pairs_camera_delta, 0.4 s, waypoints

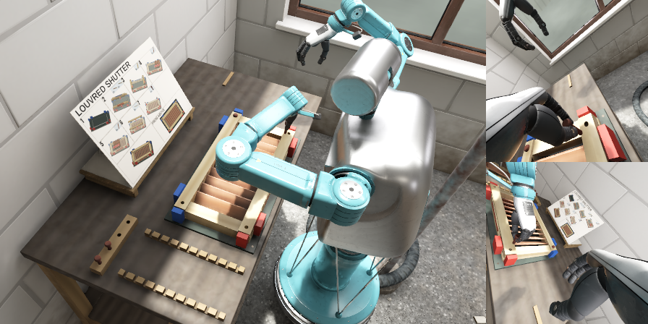R 250 -367 1394, -7 64 76, -99 6 -15, 48, tips 15 15 124, 21 78 125, 4 78 125. L 155 -130 1354, -7 65 75, -6 75 -66, 0, tips 15 -38 124, 16 -58 125, 7 -45 63. Base. Camera 1040, 7 -65 -76

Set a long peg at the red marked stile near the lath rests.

R: position x=+0 y=+0 z=+0 rotation rx=-0.1 ry=+0.0 rz=+0.0 thumb thumb_x=+0 thumb_y=-1 thumb_z=+0 index index_x=+0 index_y=+0 index_z=+0 middle middle_x=+0 middle_y=+0 middle_z=+0 | L: position x=+16 y=-8 z=+11 rotation rx=+0.3 ry=+2.1 rz=+2.3 thumb thumb_x=+1 thumb_y=-12 thumb_z=-4 index index_x=+2 index_y=+12 index_z=-4 middle middle_x=+0 middle_y=+0 middle_z=+0 | base forward=+0 left=+0 turn_left=+0.0
